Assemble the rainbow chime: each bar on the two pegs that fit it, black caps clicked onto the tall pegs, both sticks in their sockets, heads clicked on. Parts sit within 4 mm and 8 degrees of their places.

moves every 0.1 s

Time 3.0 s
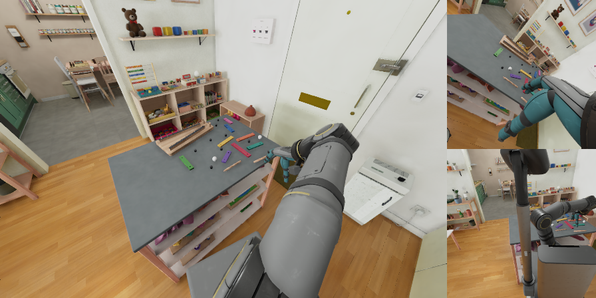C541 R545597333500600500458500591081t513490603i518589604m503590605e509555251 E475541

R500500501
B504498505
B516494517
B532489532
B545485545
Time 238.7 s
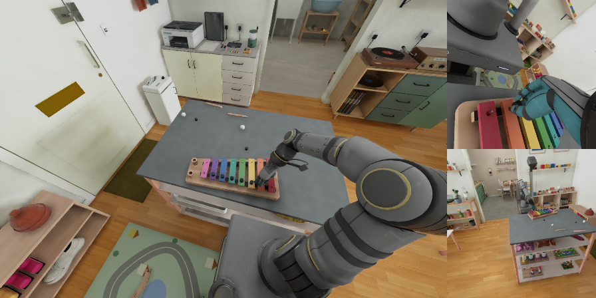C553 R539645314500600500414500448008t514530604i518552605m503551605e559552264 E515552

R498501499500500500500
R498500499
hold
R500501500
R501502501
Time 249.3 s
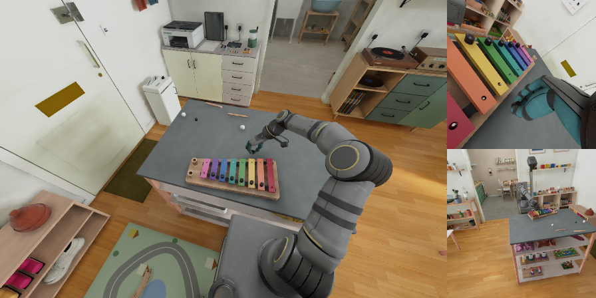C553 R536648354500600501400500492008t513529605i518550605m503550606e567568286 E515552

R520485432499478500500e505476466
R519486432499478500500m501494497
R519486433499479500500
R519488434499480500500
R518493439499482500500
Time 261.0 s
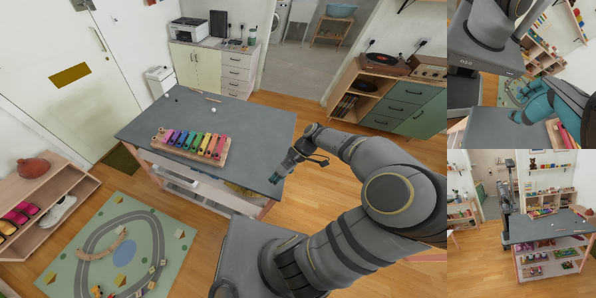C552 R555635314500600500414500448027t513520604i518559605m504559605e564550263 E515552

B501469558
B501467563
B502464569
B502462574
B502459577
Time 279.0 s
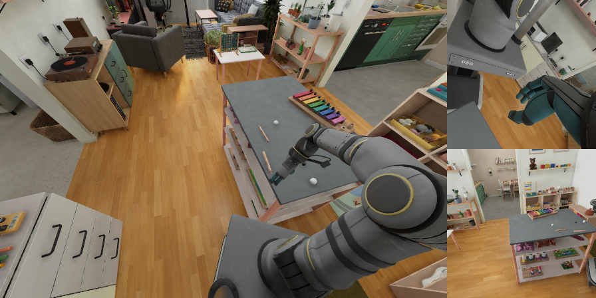C553 R557635311500600499414500448027t513520604i518559605m504559605e566550258 E515552

B505457584
B503459579
B503463575
B502465571
B502467567
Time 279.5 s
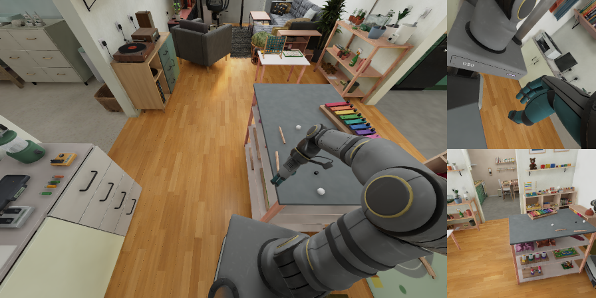C553 R557635311500600500414500449027t513520604i518559605m504559605e563549258 E515552

B502469562
B502472557
B502475551
B501478545
B501480539
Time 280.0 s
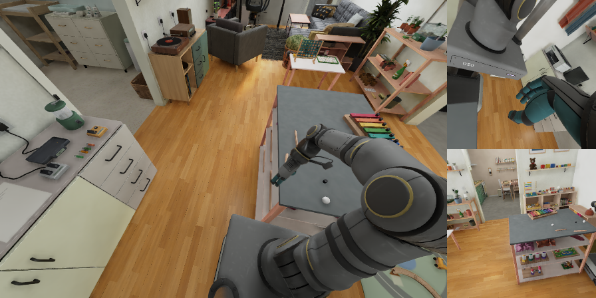C553 R557635311500600500414500449027t513520604i518559605m504559605e564549258 E515552

B500484532
B500487525
B500491518
B500495511
B500497504
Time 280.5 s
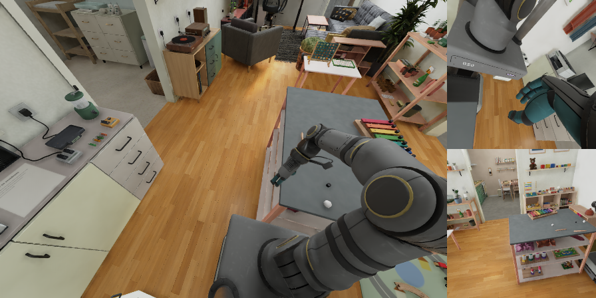C553 R556635311500600500414500449027t513520604i518559605m504559605e564549258 E515552

B500492500
B501482499
B502470500
B503459500
B503449501
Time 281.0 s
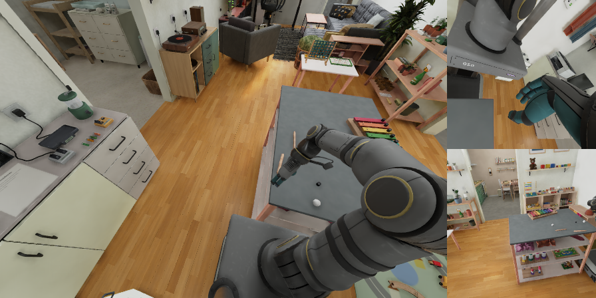C553 R555636309499600500414499449027t513520604i518559605m504559605e558550255 E515552

B503440502
B503435500
B503433499
B504431500
R500499497 B504431500
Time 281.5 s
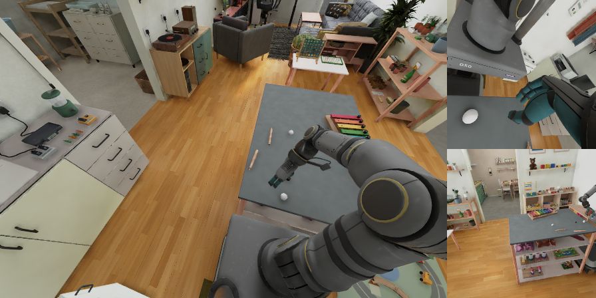C553 R553636309500600500414500449027t513520604i518559605m504559605e554549255 E515552

B503433500
B503437500
B503443500
R499499497 B503452500
B502461500
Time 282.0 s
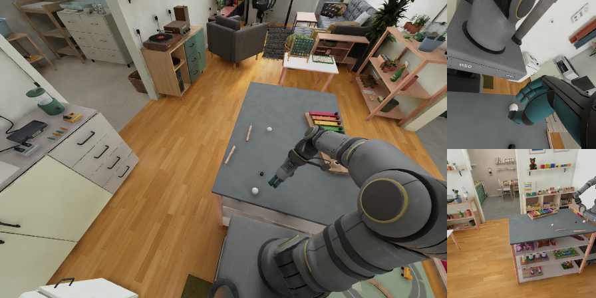C553 R553636309500600500414500449027t513520604i518559605m504559605e555549255 E515552

B501472500
B501483500
hold
hold
hold
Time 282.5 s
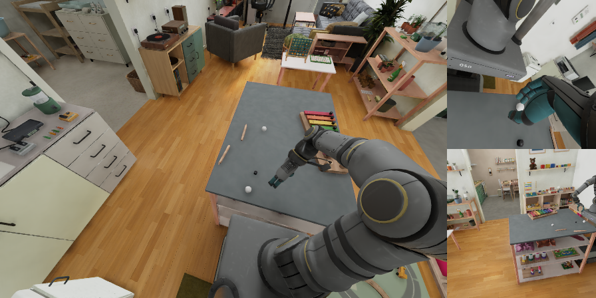C553 R553636308500600500414500449027t513520604i518559605m504559605e558549254 E515552

hold
R500499497
hold
hold
R497495502500505500500
R493492509500512500500
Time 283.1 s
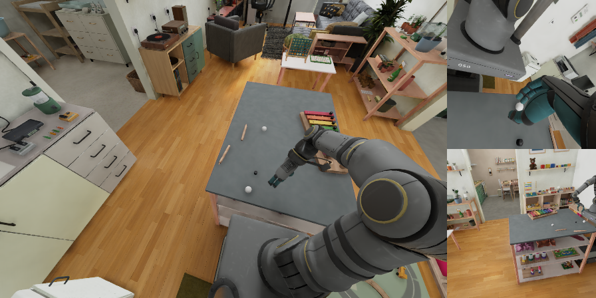C553 R552635309500600500413500451027t513520604i518559605m504559605e557549254 E515552

R487497519500520500500
R483506527500527500500
R481515532501531501500
R481520532501533501500
R481524531501534500500
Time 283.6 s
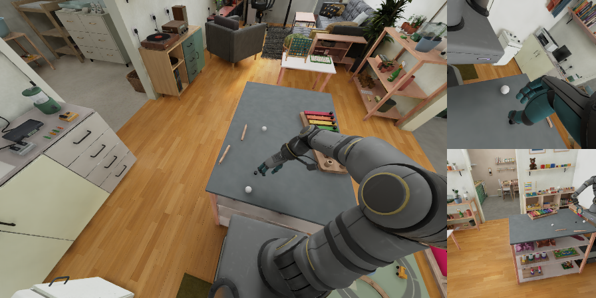C553 R545640322500600500400500490027t513520604i518559605m504559605e560550257 E515552

R481526530501534500500
R482528527501532500500
R485528523501528501500
R490525515501520500500
R494520508501513500500
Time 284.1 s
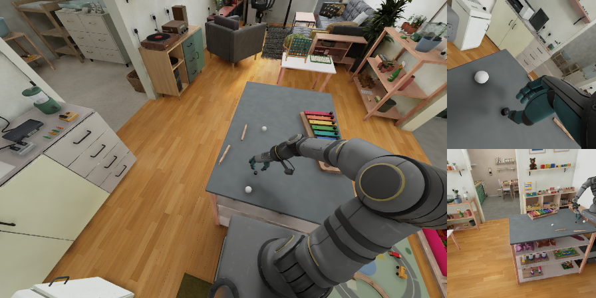C553 R539651333500600499405500530027t513520604i518559605m504559605e565554263 E515552

R498513501
R499506498501503500500
R500501498
R500499498
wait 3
R500499497
R501499497
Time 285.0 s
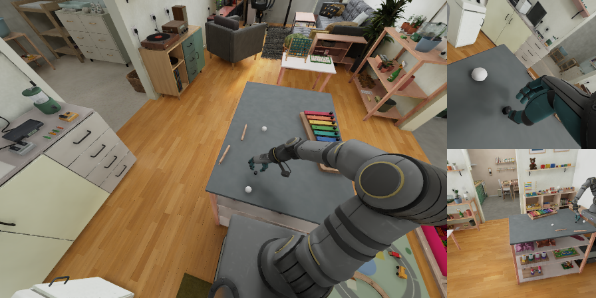C553 R539654334501600500406501534027t513520604i518559605m504559605e566554264 E515552

hold
hold
hold
R499506498
R499513499501500501500
R499518499
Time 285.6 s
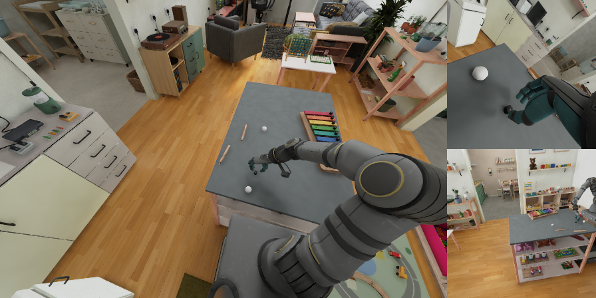C553 R539655334500600500406500534027t513520604i518559605m504559605e567555265 E515552

R499519499
R499516498
R499513498
hold
R500503497
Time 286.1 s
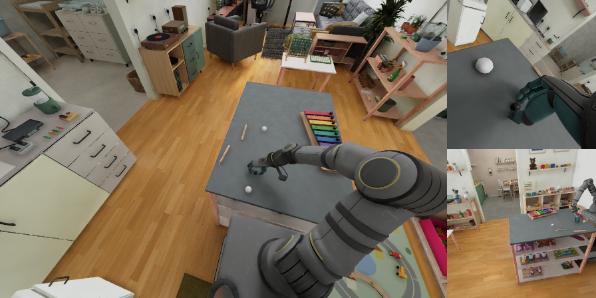C553 R539662334500600500406500534027t513520604i518559605m504559605e571559269 E515552

hold
hold
hold
Rt500503500i500498500m500497500
Rt500505500i500496500m500495500
Rt500505500i500496500m500495500
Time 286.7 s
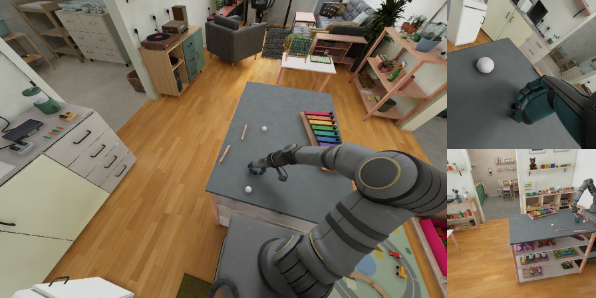C553 R539662334500600500406500534020t513523604i518556605m504555605e571559269 E515552

Rt500505500i500495500m500495500
Ri500495500m500495500
Rt500504500i500495500m500495500
Rt499504500i500495500m500495500
Rt499499500i500495500m500499500
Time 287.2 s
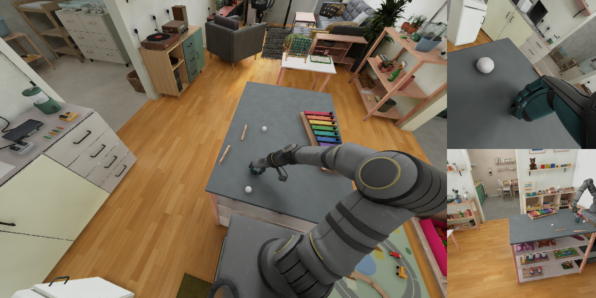C553 R539662334500600500406500534011t513526605i518549606m503549606e571559269 E515552

Rt500502499i500499499m500498499
Rt501507498i499498499m500497499
Rt501511497i499497498m500497498
Rt501509498
R500498498t500508498i500496499m500496498
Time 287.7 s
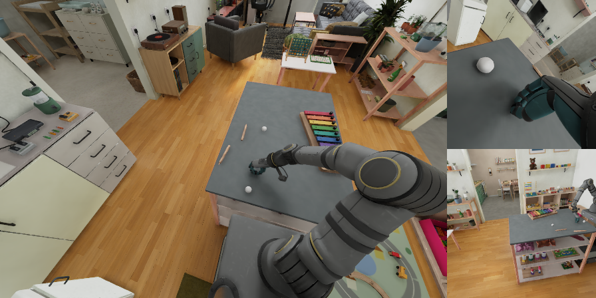C553 R539662334500600500406500534009t513528604i517549605m503549605e571559269 E515552

R501491499500502500500
R504482499500505500500t500507498
R517474502500513501500
R533472504500521501500
R549476507500528501500
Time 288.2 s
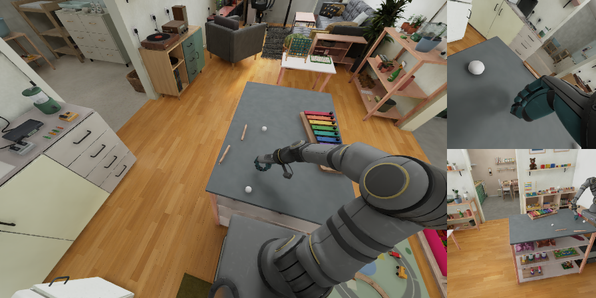C553 R546654335500600500413500549008t513528604i518549605m503549605e568555263 E515552

R557482509500532500500
R560487510500534500500
R559490509501535500500
R557491509501535500500
R556492508501535500500
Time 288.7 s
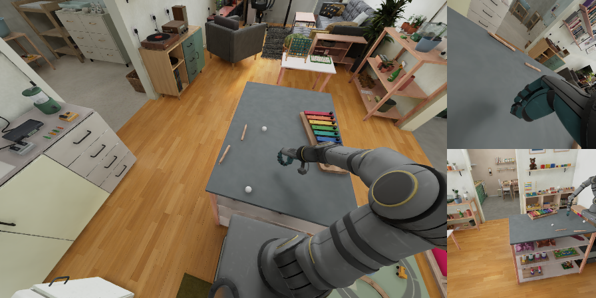C553 R571649340500600500448500586008t513528604i518549605m503549605e566552257 E515552

R555493508500535500500
R554493507500536500500
R553493508500536500500
R552493508500535499500
R553493508500535499500t499509497i500495498
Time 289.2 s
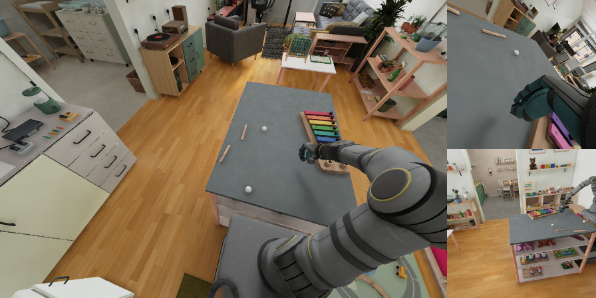C553 R594646345499600499499501600008t513528604i518549605m503549605e566552258 E515552

R553493508500535499500t500510497i499494498m501495498
R554493509501535500500
R555493509501535500500
R556493510501535499500i500495498
R557494510500536499500t500510497
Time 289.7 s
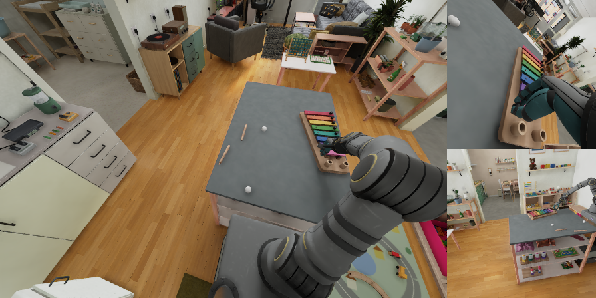C553 R618642350499600500549500587008t513528604i518547605m504549605e565555266 E515552

R559494510500535499500
R561494510500535499500
R555497509500530499500
R546502508500525499500
R531509504500518499500
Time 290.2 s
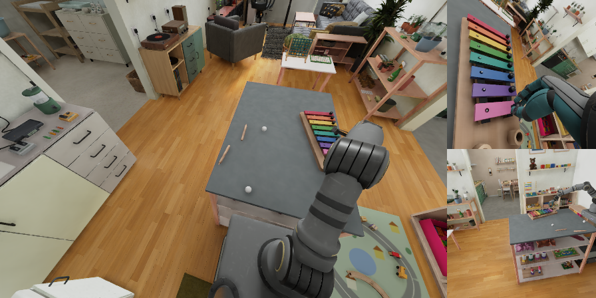C553 R642641354499600500582500557008t513528604i518547605m504549605e564565283 E515552

R518513501500512499500
R507511499t500508497i499497499
Rt500507498i500498499m500496498
R501502497
Ri500497499
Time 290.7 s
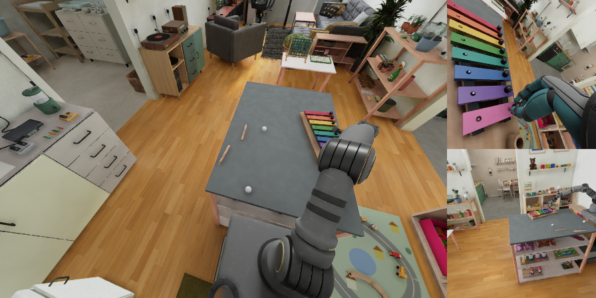C553 R645644355500600500586500550008t513528604i518548605m503550605e565570287 E515552

hold
hold
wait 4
R499501497
R498503498
R498505498500501500500
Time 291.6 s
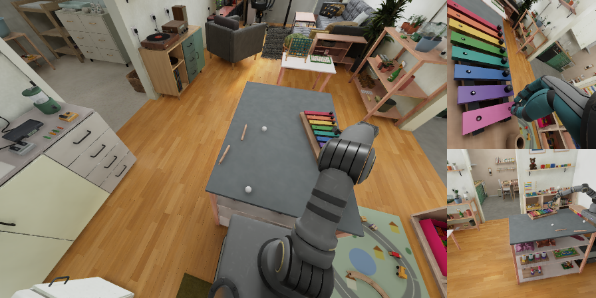C553 R645645355500600500586500550008t513528604i518548605m503550605e565570287 E515552

R498506498
R499507498
R499507498500500500500
R500507498
R500506497
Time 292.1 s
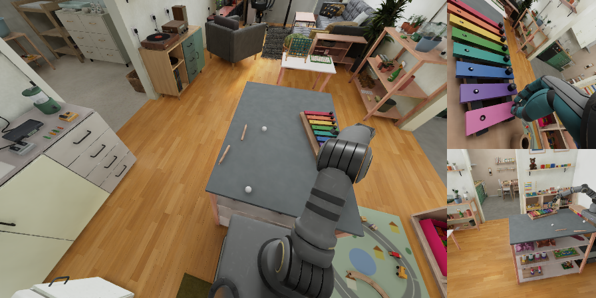C553 R645648355500600500587500550008t513528604i518548605m503550605e566572288 E515552

R500504497
hold
hold
Rt500504499i500498499m500497499
Rt500501500i500499500m500499500
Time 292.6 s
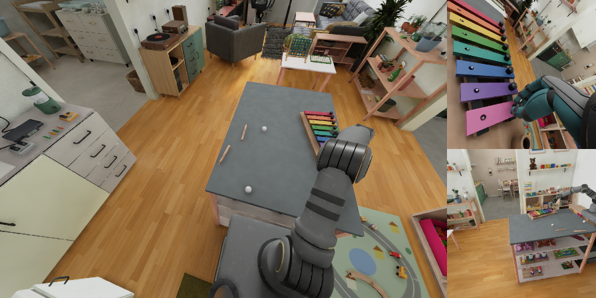C553 R645648355500600500587500550008t513528604i518548605m503549605e566572288 E515552

Rt500499500i500501500m500501500
Rt500499500i500502500m500502500
Rt500498500i500503500m500503500
Rt500498500i500503500m500503500
hold
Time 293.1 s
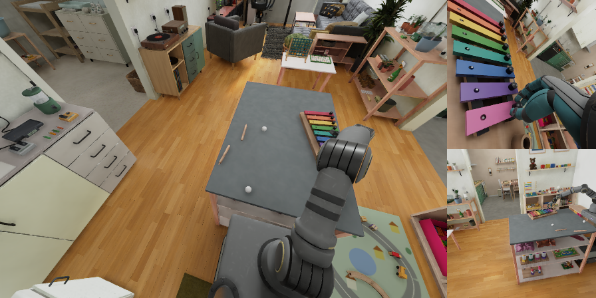C553 R645648355500600500587500550015t513525605i518552605m503553605e566572288 E515552

Ri500502500m500502500
Ri500502500
R499498497
R499496497
R500493496i499501501
R500491496
R500490496
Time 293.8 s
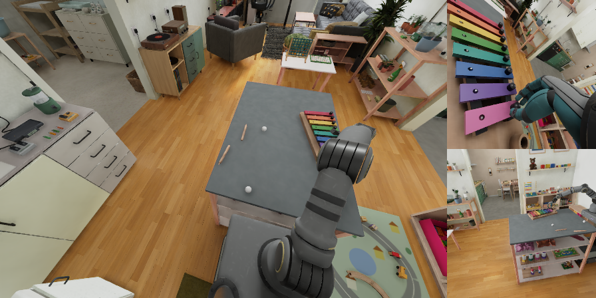C553 R645647355500600500587500550017t513525605i518554606m503554605e565571288 E515552

R500491497
hold
hold
hold
R499500497t500502500i500497500m500498500
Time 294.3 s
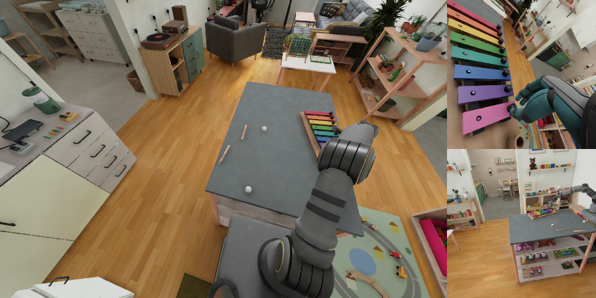C553 R645644355500600500587500550017t513525605i517554606m503554605e565570287 E515552

Rt500505500i500493500m500495500
Rm500495500
Rt500505500i500495499m500494500
Rt500502500i500496499m500499500
Rt500506498i500494498m500498499
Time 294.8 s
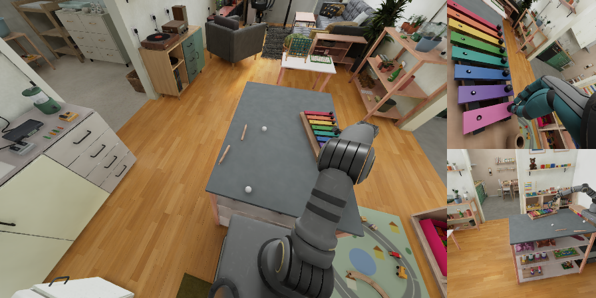C553 R645644355500600500587500550004t513530605i517546605m503548605e565570287 E515552

Rt500501500i501500500m500499500
R500503497t500505498i500498499m500497499
R500507497t501510497i500495498m500496499
R500511497t500499501i500502501m500499500
R499513497t500499500i500501500
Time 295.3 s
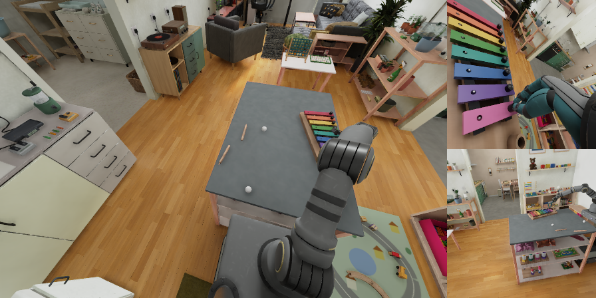C553 R645645355500600500587500550000t513535603i518545605m503545604e566571288 E515552

R499516497t500496502i500502501m500502501
R499519497
R499520498t499495502m500503502
hold
Rt499494502
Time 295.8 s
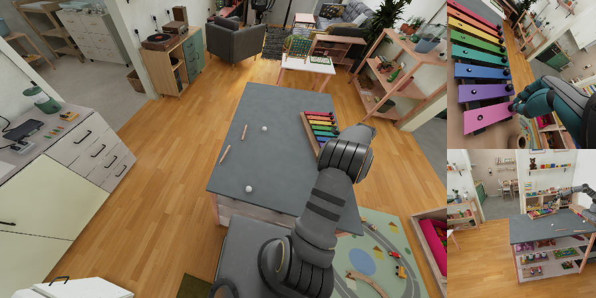C553 R646646356501600501587499550000t513535603i518546606m503545604e567572289 E515552

Rt499494502m501504502
Rt499493502
R499519497t499491503i500502500m501506503
R499511497t499484502i500508500m500513503
R498500497t499478502i500511500m500517502
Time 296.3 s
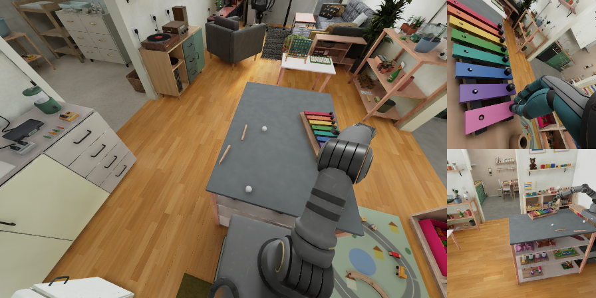C553 R645647355500600500587500550012t513528605i518551606m504554607e566572289 E515552

R496490497499498500500t500477501
R490480497500495500500t500491499m500503499
R485480497500493500500t500503499m499498499
R484484498500493500500t500508499
R488489498501495500500
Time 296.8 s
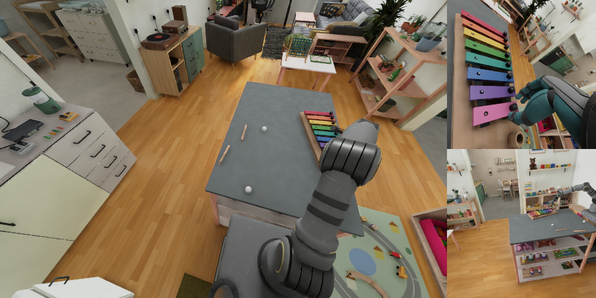C553 R640641355500600499583501556027t512518605i518558606m503559605e564567285 E515552

Rm500499500
R498498498
hold
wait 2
Rt500498501i499504501m500498499
Rt500490502i498513502m501488491
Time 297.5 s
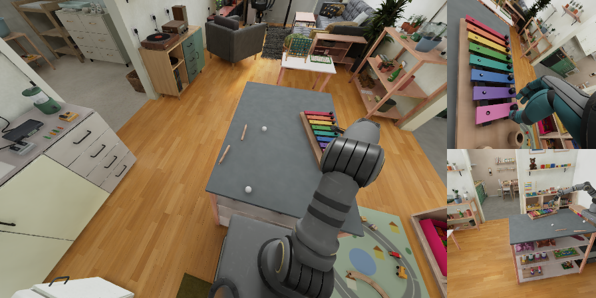C553 R640640355500600500582500557026t513520605i518559606m503558605e563566284 E515552

Rt500479501i497523500m501479475
Rt500474498i496525497m501483466
Rt501479497i497518496m501492469
Rt500488497m501498484
hold
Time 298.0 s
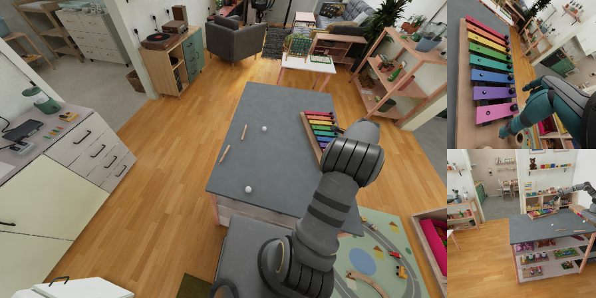C553 R640640355500600500582500557058t513491604i513588604m505536566e563566284 E515552

Rm500500497
Rt500499500
hold
hold
R493493497500496500500t500505501i499497501
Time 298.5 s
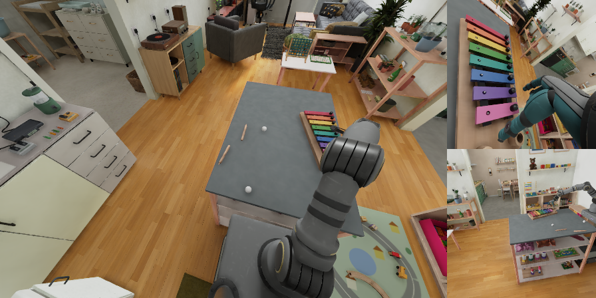C553 R640640355500600500582500557061t513489603i513589604m505536563e563566284 E515552

R485486498500492500500t500509500i499489498
R468485499500487500500t500511495i500483489
R452491500500482500500t500513489i500485487
R439499501500478500500t501511488i501490490
R434505500500475500500t501511491i501490496
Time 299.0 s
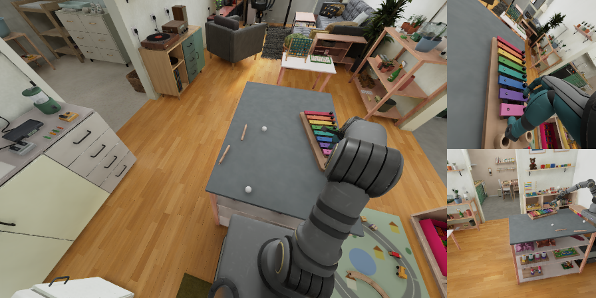C553 R622636356500600500566500575031t513508594i513567592m505536563e559558276 E515552

R432508501500473500500t501511495i501490499
R432510501500472500500t500510498i500495500
R432510501500471500500t500504499i500496500
R432510501500470501500t500501500i500498500
R432510501500469501500
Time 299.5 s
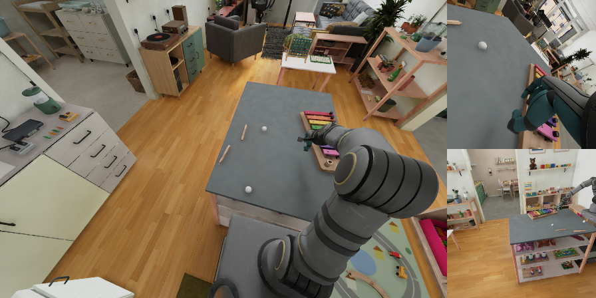C553 R593640357501600500529500596017t514518590i514559591m505536563e556553267 E515552

R432510501500469501500t500502500
R432510500500469501500t500501500i500498500
R432510500500468501500t501504499i501495499m500500498
R432510500500468501500t500501500i500499500m501500500
R432510501500468501500t500501500i500502500m500500501e507512523
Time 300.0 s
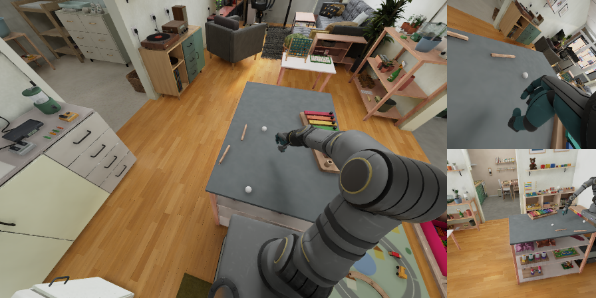C553 R564644359501600500483501598013t514520590i514556591m505536562e557552265 E515552

R432510501500468501500m500500501e506513526
R432510501500468501500e505515529
R431510501500469501500
R432510501501470501500
R432510501501471501500
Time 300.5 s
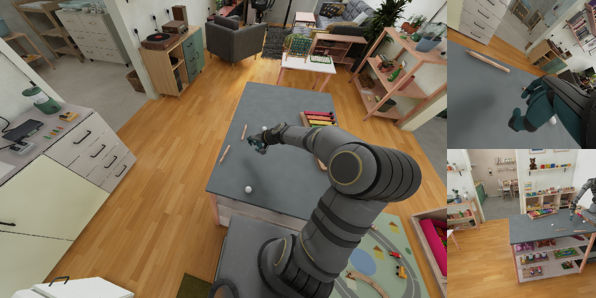C553 R534649361501600500440501580014t514521590i514558591m505536563e558555272 E515552

R432510501501472501500
R432510501500473501500
R433511500500474501500
R441514500500478501500
R451517500500482501500
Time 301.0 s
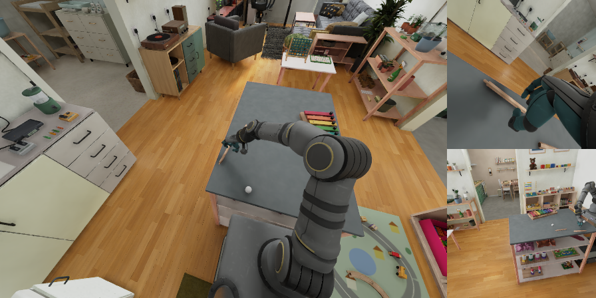C553 R506654362500600499415500552014t514521590i514558591m505536563e554563284 E515552

R467518499500487501500
R481517498501492500500
R493512498501496500500
hold
hold
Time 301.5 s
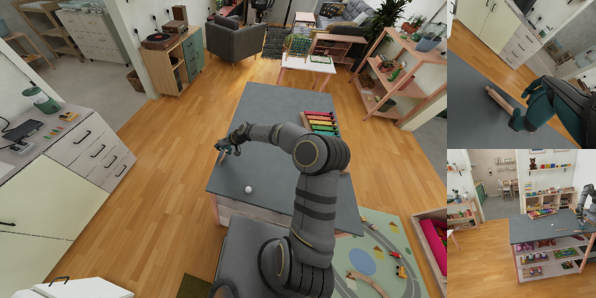C553 R500659362500600500410500543014t514521590i514558591m505536563e552568290 E515552

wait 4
R501499498
hold
hold
R500505492
R499510488500499501500
R499515488
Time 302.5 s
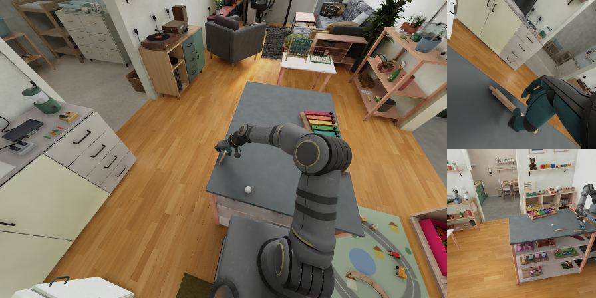C553 R500661360500600500410500543014t514521590i514558591m505536563e552568290 E515552

R499517492
R500516496
R500513497
R500508497
hold
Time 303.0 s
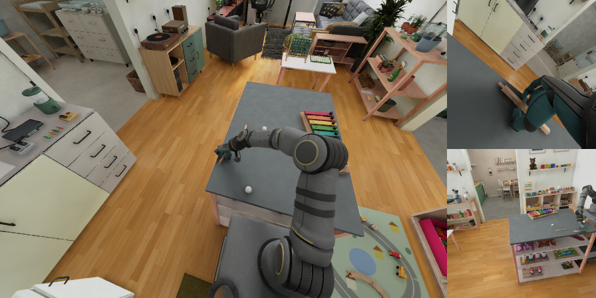C553 R499667359500600500410500543014t514521590i514558591m505536563e554571292 E515552

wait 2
Rt500503500i500498500
Rt500505500i500495500
hold
Rt501503500i501495500
Ri501495500
